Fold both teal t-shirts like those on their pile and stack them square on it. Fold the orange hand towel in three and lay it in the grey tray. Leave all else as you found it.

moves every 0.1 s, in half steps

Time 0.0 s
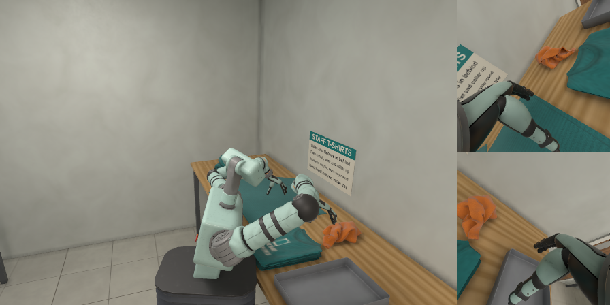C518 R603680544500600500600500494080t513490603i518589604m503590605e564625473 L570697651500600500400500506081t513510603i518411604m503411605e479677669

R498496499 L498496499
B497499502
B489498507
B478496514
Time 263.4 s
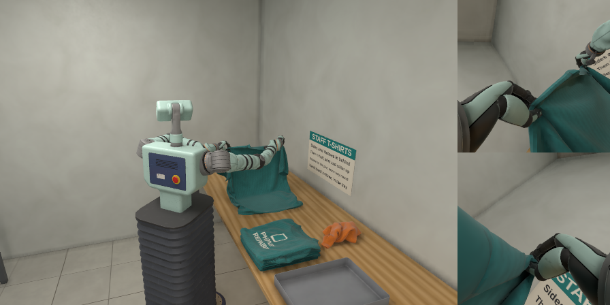C518 R595658769533567567530425560000t514536603i518546605m503543603e541651660 L501658739554567551470572438000t514461602i519453605m504454603e403638734

hold
hold
B501501500
B506506500
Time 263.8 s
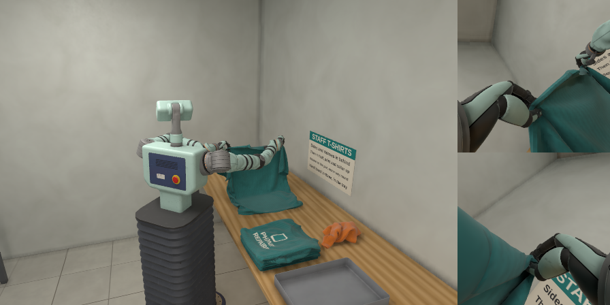C518 R595658769533567567530425560000t514536603i518546605m503543603e541651660 L501658739554567551470572438000t514461602i519453605m504454603e403638734

B516517500
B527527500
B534534501
B536537501
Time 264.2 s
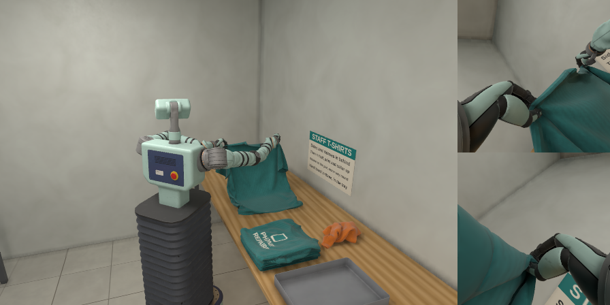C518 R589658787533567567529426560000t514536603i518546605m503543603e536651676 L495658757554567551470572438000t514461602i519453605m504454603e397638749

B533535500
B527528500
B517517501
hold
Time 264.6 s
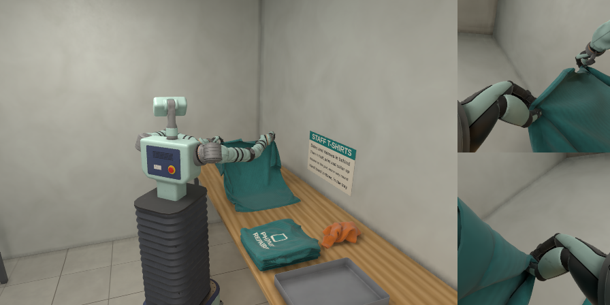C518 R583658802533567566529426560000t514536603i518546605m503543603e531652690 L489658772554567551470572437000t514461602i519453605m504454603e392638764

hold
hold
hold
hold
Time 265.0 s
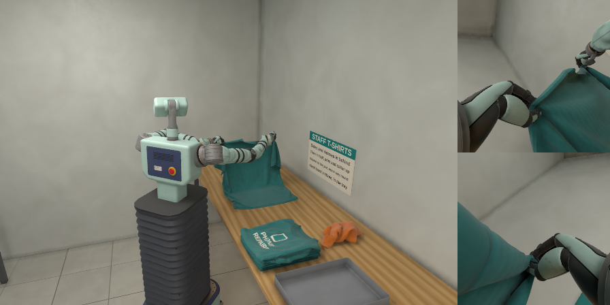C518 R584658799533566567529425560000t514536603i518546605m503543603e531651691 L491658769554567552470572438000t514461602i519453605m504454603e392638764

hold
hold
R497494490500500500500
hold
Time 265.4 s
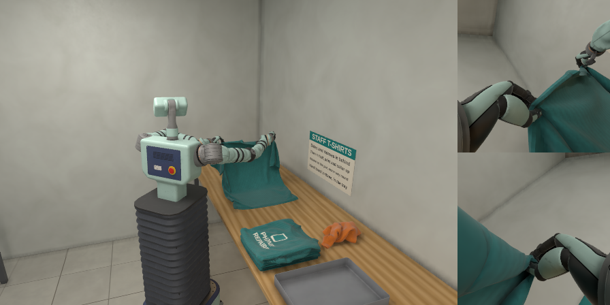C518 R584658800533567567529426560000t514536603i518546605m503543603e531651691 L490658770554567551470572438000t514461602i519453605m504454603e392638765

hold
hold
hold
R494500500 L496500501e499520498
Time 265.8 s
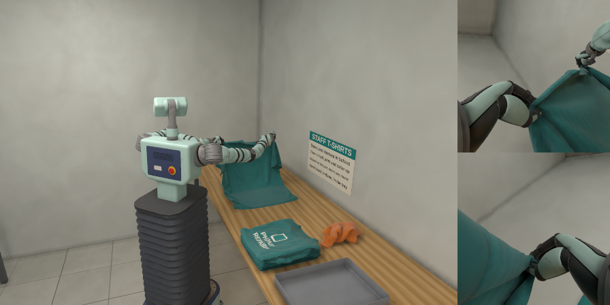C518 R584658800533567567529426560000t514536603i518546605m503543603e531651691 L490658770554567551470572438000t514461602i519453605m504454603e392638764

R495510497e499514504 L498510499e494580493
R496526495e503538503 L499526498e494638485
R497540497e505554503 L498542501500500500500e499662473
R498550501498500501500e504560505 L498550501e502662462
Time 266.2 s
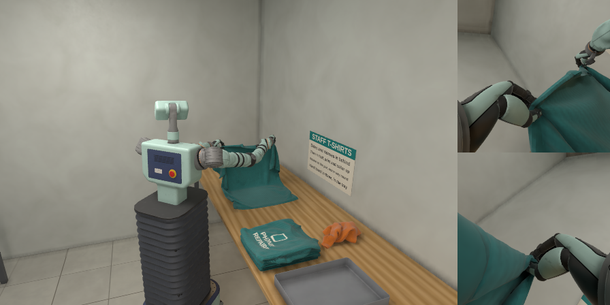C518 R584666800533567566529426560000t514536603i518546605m503543603e531659691 L491666770553568551469571437000t514461602i519453605m504454603e391664761

R498548499e504562505 L498548501e508642462
R495540497e507560502 L498542499e511620464
R495534497e507556502 L497536497e513606465
R495534497e505556505 L497534497e517600464
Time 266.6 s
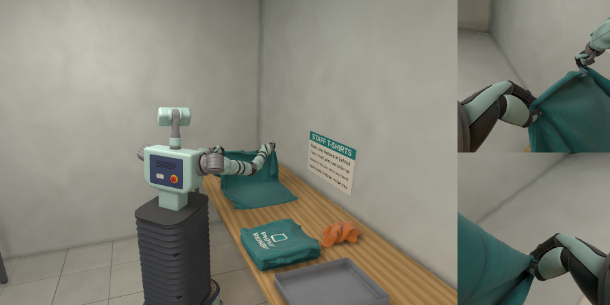C518 R584677800533568566530427561000t514536603i518546605m503543603e533674691 L491676770553568551469571437000t514461602i519453605m504454603e394692753

R497532497e505558505 L497534497e520598461
R497532497e507558504 L498534499e523596456
R495530497502500499500e507558504 L496532499e528596444
R495520497e507554504 L495522497e537590438
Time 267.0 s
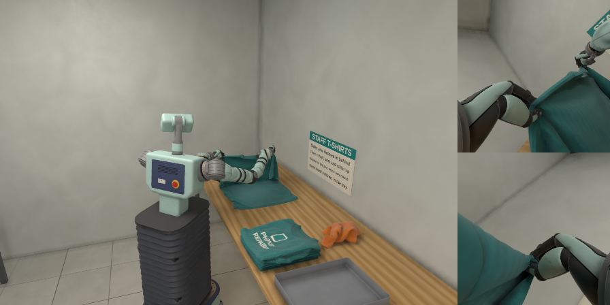C518 R584685800533568566530426561000t514536603i518546605m503543603e534688691 L491684770554568551469571437000t514461602i519453605m504454603e399714742

R496504495e508538506 L496508495e540570435
R496492495e504514505 Le528536451
R495490497e499496504
Re499494502
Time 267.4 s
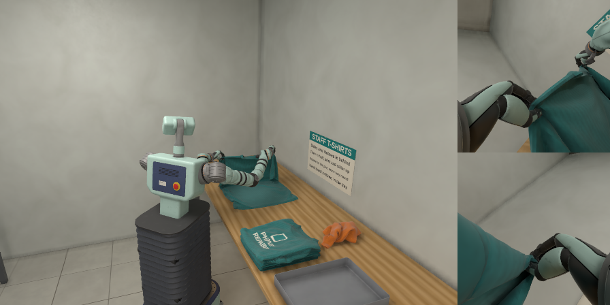C518 R584684800533567566530426560000t514536603i518546605m503543603e536693691 L491685770554567551469572438000t514461602i519453605m504454603e406724732

L496500499
hold
hold
R497498497
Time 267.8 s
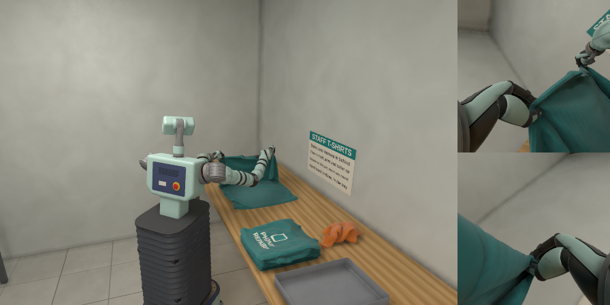C518 R584685800533567566530426560000t514536603i518546605m503543603e536693691 L491685770554567551469572438000t514461602i519453605m504454603e406724732

R496496495 L496498495 B501501500
R497496490 L498498492 B503503500
R501498487 L501498489 B504504500
R503498487 L503498487 B505505500
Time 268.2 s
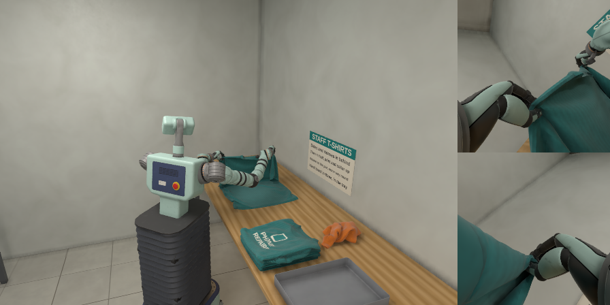C518 R584685799533567566530426560000t514536603i518546605m503543603e536694691 L491685770554567551470572438000t514461602i519453605m504454603e406724733

R503496481 L503498481 B507507500
R504498476 L504498476 B508508500
R504496476 L504498476 B509509500
R505496472 L505496472 B510510500
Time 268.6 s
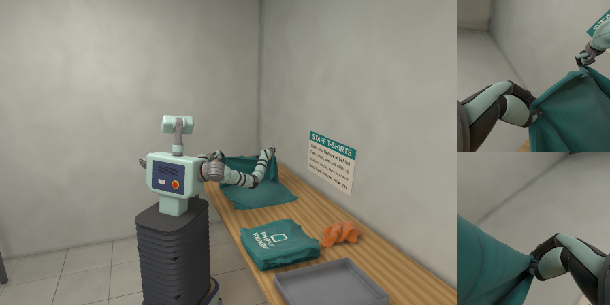C518 R584685799533567566530426560000t514536603i518546605m503543603e536696692 L490685770554567551470572438000t514461602i519453605m504454603e406724734

R507496471 L507496471 B510510501
R506498469 L507498471 B511511501
R506496469 L506498469 B511511500
R505496472 L507498471 B510511500
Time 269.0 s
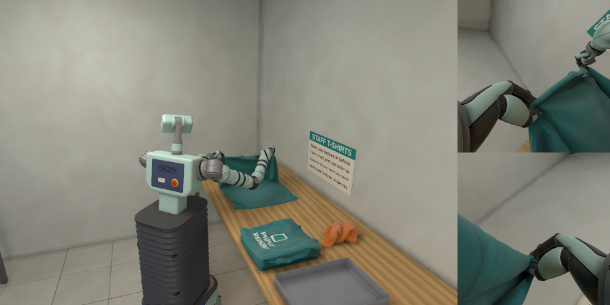C518 R584685800533567566530426560000t514536603i518546605m503543603e537698692 L490685770554567551470572437000t514461602i519453605m504454603e407725737

R505496472 L507498471 B510510500
R505496472 L505496472 B510509500
R506498476 L506496476 B509509500
R505498480 L504498478 B507508500
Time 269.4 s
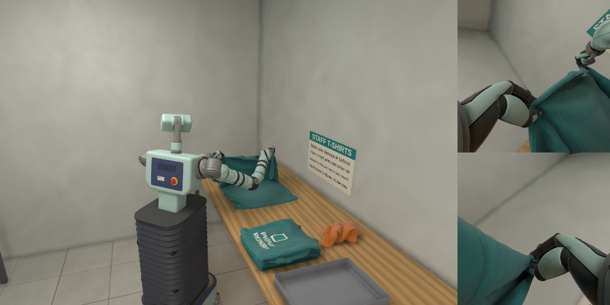C518 R584685800533567566530426560000t514536603i518546605m503543603e537699693 L491685770553567551470572438000t514461602i519453605m504454603e407725739

R502494483 L499496482 B506506500
R500494484 L500496484 B505505500
R501496487 L501496489 B504504500
L498498494
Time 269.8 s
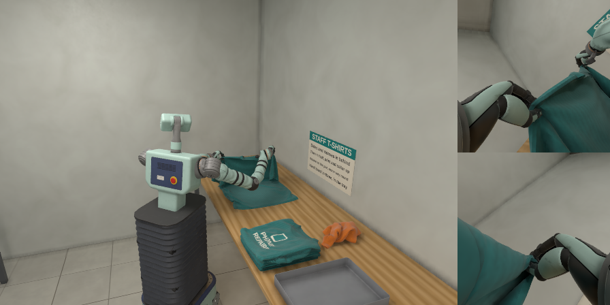C518 R583685800533567566529426560000t514536603i518546605m503543603e537700693 L490685770554567551470572438000t514461602i519453605m504454603e407725740

hold
hold
L498496499
hold
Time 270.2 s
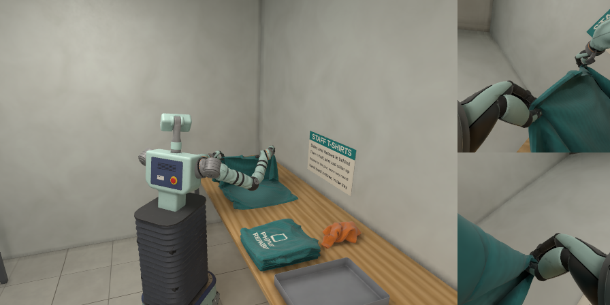C518 R584685799533567566530426560000t514536603i518546605m503543603e537700693 L490685770554567551470572438000t514461602i519453605m504454603e407725740

hold
hold
hold
hold
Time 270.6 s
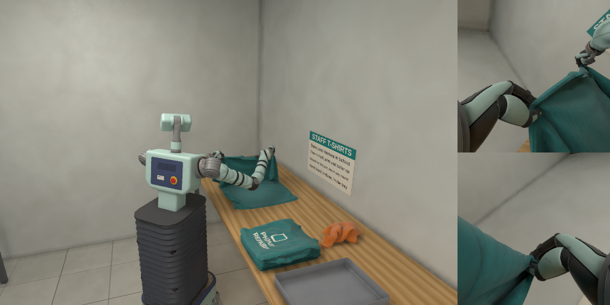C518 R584685800533567566529426560000t514536603i518546605m503543603e537700693 L490685770554567551470572438000t514461602i519453605m504454603e407725740

hold
hold
hold
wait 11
Le495488541
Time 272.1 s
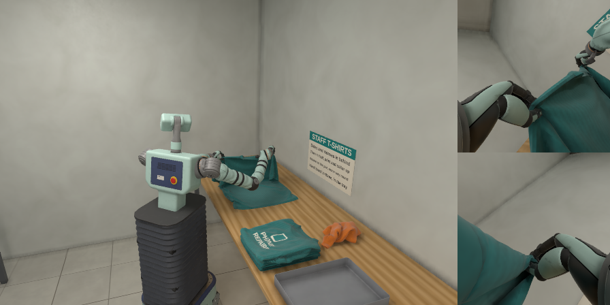C518 R584685800533567566530426560000t514536603i518546605m503543603e537700693 L490685770554567551470572437000t514461602i519453605m504454603e407725740

Le489466594
Le489446617
Le492430612
L498496499e495418603
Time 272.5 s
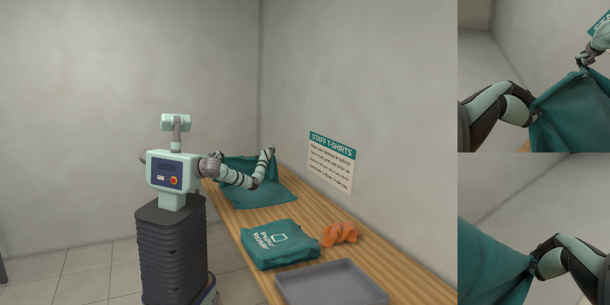C518 R584685800533567566529426561000t514536603i518546605m503543603e536700693 L490685770554567552470572438000t514461602i519453605m504454603e405714762

R497494497 Le498406592
Le502398581
Le505390569
Le509380556
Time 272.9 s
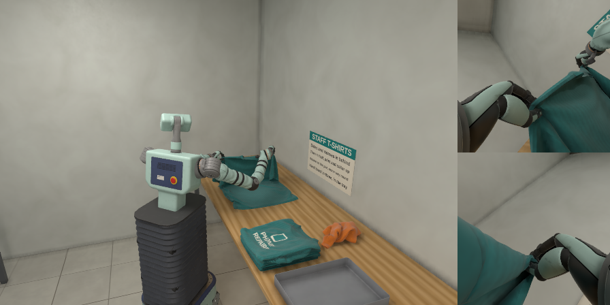C518 R584685800533567566529426560000t514536603i518546605m503543603e537700693 L490685770554566552470573438000t514461602i519453605m504454603e405692780

Le512372542
L496496499e511402524
Le505456509
hold
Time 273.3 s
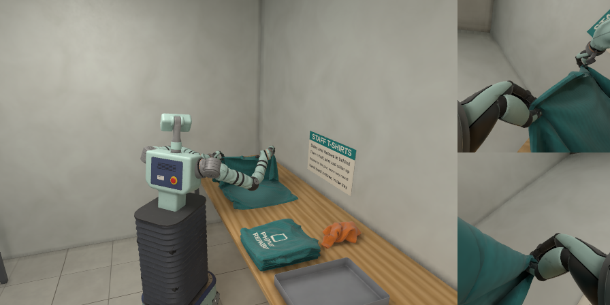C518 R584685800533567566530426560000t514536603i518546605m503543603e537700693 L490685770554567552470572438000t514461602i519453605m504454603e407673786

hold
hold
hold
hold
B503503500
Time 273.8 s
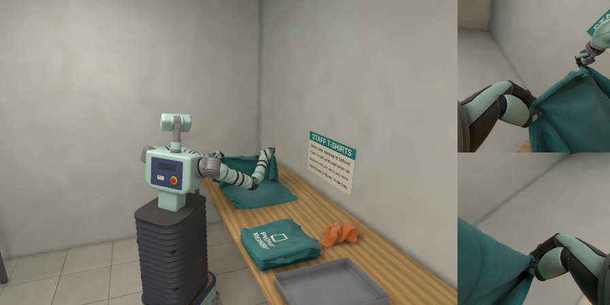C518 R584685800533567566530426560000t514536603i518546605m503543603e537700693 L490685770554567551470572438000t514461602i519453605m504454603e407673786

B512511500
B523521499
B532529499
B536533500
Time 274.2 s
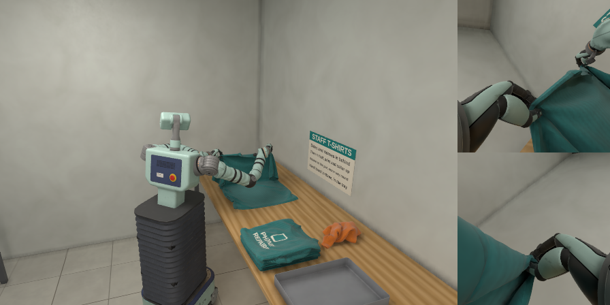C518 R580685814533567566530426561000t514536603i518546605m503543603e533700706 L486685785554567551470572438000t514461602i519453605m504454603e403673798

B533531500
B526524499
B515513499
hold
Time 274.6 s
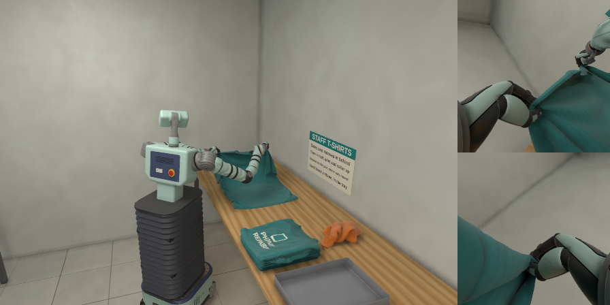C518 R576685827533568566530426561000t514536603i518546605m503543603e529700719 L482685798554567551470572437000t514461602i519453605m504454603e400673813

hold
hold
hold
hold
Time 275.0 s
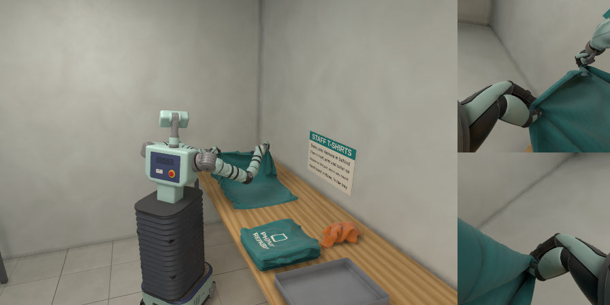C518 R577685825533567566530426560000t514536603i518546605m503543603e529700720 L483685796554567551469572438000t514461602i519453605m504454603e400673813

hold
hold
hold
hold
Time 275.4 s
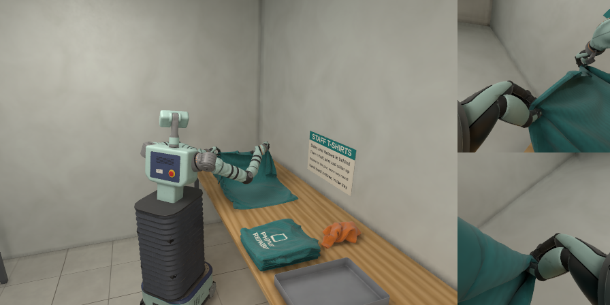C518 R576685826533567566530426560000t514536603i518546605m503543603e529700720 L483685796554567551469572438000t514461602i519453605m504454603e400673813

hold
hold
hold
R497494497 L497496497 B501501500
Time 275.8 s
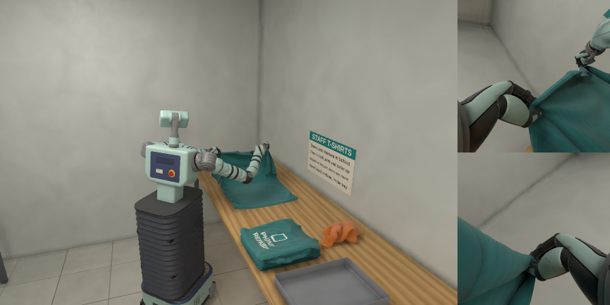C518 R576685826533567566530426560000t514536603i518546605m503543603e529700720 L483685797554567551469572438000t514461602i519453605m504454603e400673813

R498494492 L498496492 B502502500
R499496490 L500496492 B503502500
R501496489 L501498489 B504504500
R503496487 L502498485 B505505500
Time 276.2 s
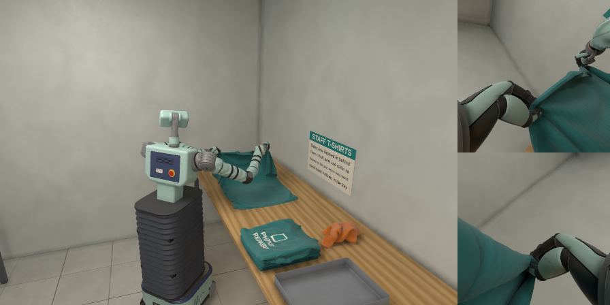C518 R577685825533567566530426560000t514536603i518546605m503543603e529700720 L483685796554567551469572438000t514461602i519453605m504454603e401674813

R500496484 L500496484 B506506500
R500496479 L502496479 B507507500
R504496476 L504498476 B508508500
R506494476 L503496474 B509509500
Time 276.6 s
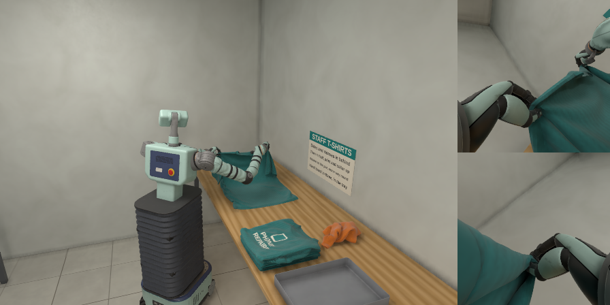C518 R576685825533567566530426560000t514536603i518546605m503543603e529701720 L483685796554567551469572438000t514461602i519453605m504454603e402677815

R505496474 L505496474 B510510500
R505496472 L505498472e520506484 B511510500
R505494472 L504498470 B511510500
R506496469 L506496469 B511511500
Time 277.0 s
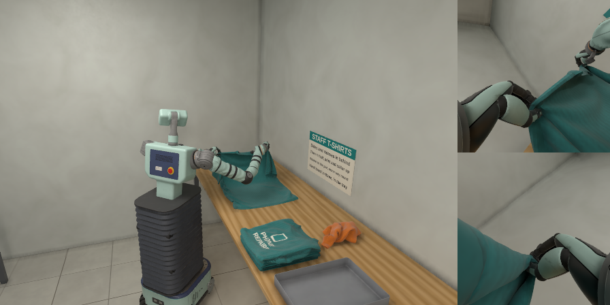C518 R576685826533567566530426560000t514536603i518546605m503543603e529701720 L483685796554567551469572438000t514461602i519453605m504454603e405681817

R505496467 L508496469 B511511500
R506496469 L505496467 B512511499
R507496471 L505496467 B512511499
R507496473 L507498471 B511511500
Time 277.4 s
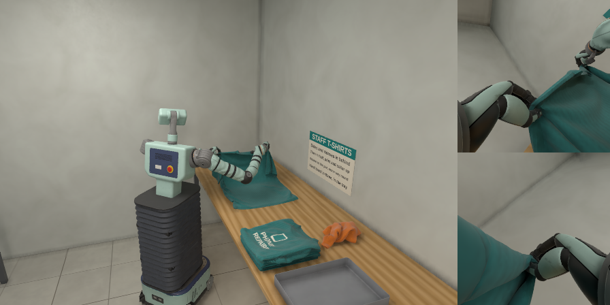C518 R577685826533567566530426560000t514536603i518546605m503543603e528700720 L483685796554567551469572438000t514461602i519453605m504454603e408685818

R507496471 L505498472 B510510500
R503494472 L503496472e516502481 B510510500
R505494472 L505496474e514498484 B509509500
R504496476 L504496476e514502484 B508508500
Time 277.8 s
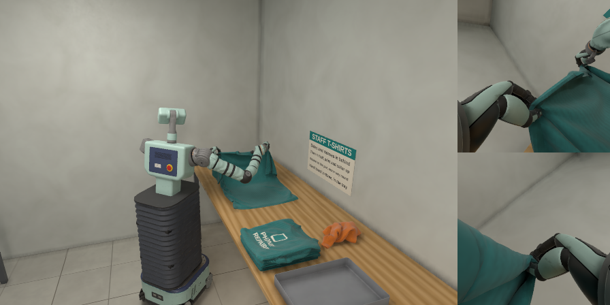C518 R577685825533567566530426560000t514536603i518546605m503543603e527699720 L483685796554567551469572438000t514461602i519453605m504454603e409687819

R502496479 L502498479e510504485 B508508500
R502496483 L501498481e509502487 B507507500
R501496487 L500496485 B506505500
R501496487 L500496485 B505504500
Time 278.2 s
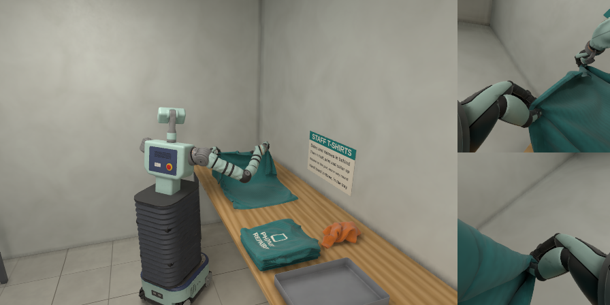C518 R576685826533567566530426560000t514536603i518546605m503543603e526699721 L483685797554567551469572438000t514461602i519453605m504454603e410688819

R501496489 L501496489 B503503500
R500496492 L498496494 B502502500
L496496495
hold
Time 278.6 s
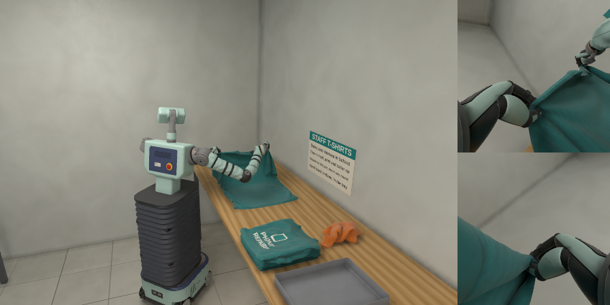C518 R577685826533567566530426560000t514536603i518546605m503543603e526698720 L483685797554567551469572438000t514461602i519453605m504454603e411689819

hold
hold
hold
hold
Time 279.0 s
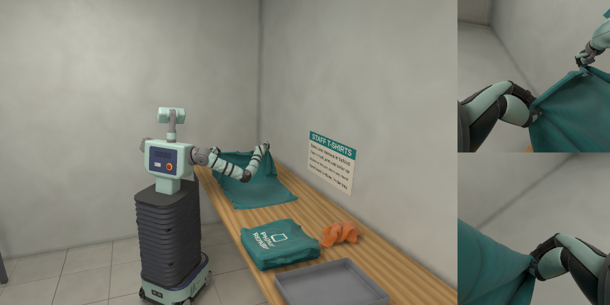C518 R577685826533567566530426560000t514536603i518546605m503543603e526698721 L483685797554567551469572438000t514461602i519453605m504454603e411689819

hold
hold
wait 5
R495504505498500501500 L495506505498498501500
R491514513496498501500 L491516513e493496512
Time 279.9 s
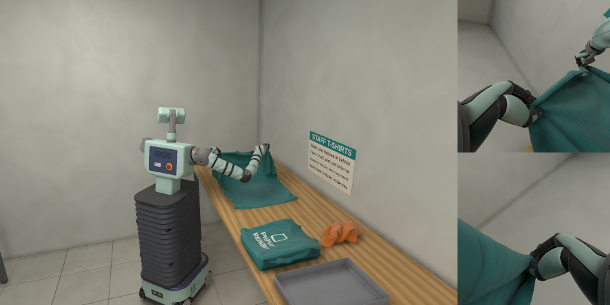C518 R577686826533568566530427561000t514536603i518546605m503543603e526698721 L483686797553568551470571437000t514461602i519453605m504454603e410689820

R489524522494496502500 L489524522497496503500e488498518
R488530530494496502500 L487530528495494504500e484506517
R486534533494498502500 L487536528493494504500e478518512
R486536531492498502500 L487538528493494504500e475526509
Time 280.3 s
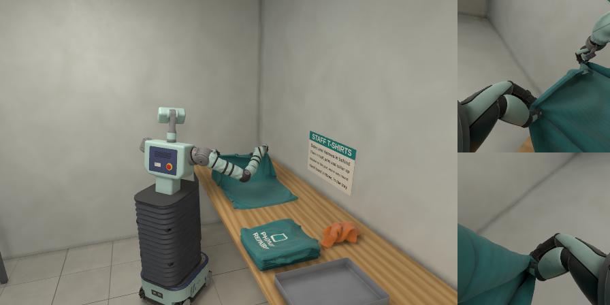C518 R575693833530571563530430565000t514536602i518546605m503543603e525700726 L481694803550571550470568433000t514461602i519453605m504454603e406691823

R485534529490496503500 L487536528495494504500e475528507
R487536528490496503500 L488536530495492504500e477528506
R488536530492496502500 L488536530493492504500e476528504
R488536530492498502500 L487536528491494507500e476528503
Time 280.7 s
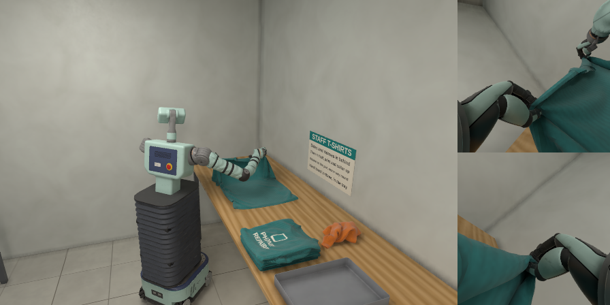C518 R572703839527576559529435570000t514536602i518546605m503543603e524700732 L479703810545575549472564428000t514461602i519453605m504454603e401698824

R486536531490498501500 L487536528491494507500e476524503
R486536531490498501500 L487538528493492504500
R487536528490498503500 L487538528493492504500
R487536528490498503500 L487538528491492505500
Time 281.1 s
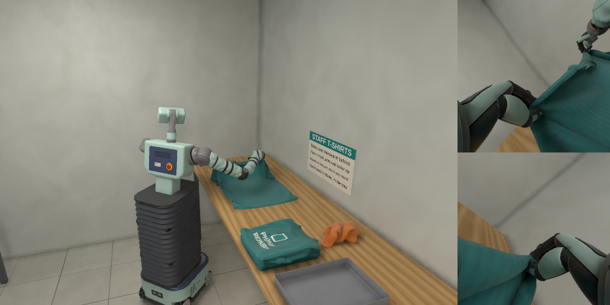C518 R570712846525581554529441575000t514536602i518546605m503543603e523701739 L476712816539579547473558423000t514461602i519453605m504454603e396703825

R488536530492498500500 L489538528491492505500
R487536528490498501500 L490538530491492505500
R487536528490498501500 L488538530489492505500e487498512
R487536528490498501500 L487538528489492505500e487496514
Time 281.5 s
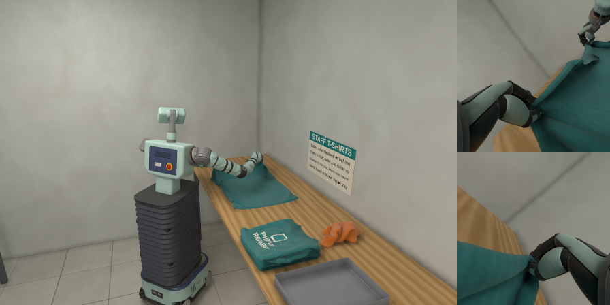C518 R568721853523585548528447580000t514536602i518546605m503543603e520700747 L474722823533584542476551417000t514461602i519453605m504454603e392705826

R485536529490498501500 L488536530489492505500
R488536530490498501500 L488536530487492506500
R488536530490498501500 L488536530487494506500
R485534529490500501500 L488534530487494506500
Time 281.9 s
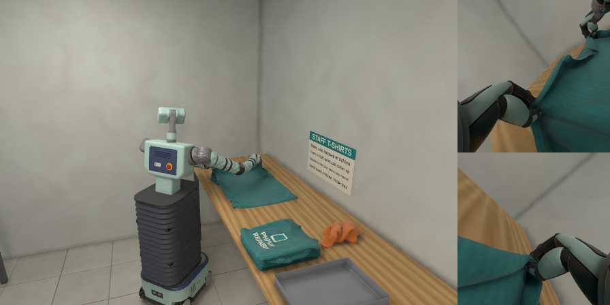C518 R565731860521588542527454584000t514536602i518546605m503543603e517698757 L472731830527589536479542412000t514461602i519453605m504454603e389705828

R487524522492500500500 L490526524488496503500e491490513
R489512513494500500500 L492516515492498502500
R493502504
R496496499 L496498499
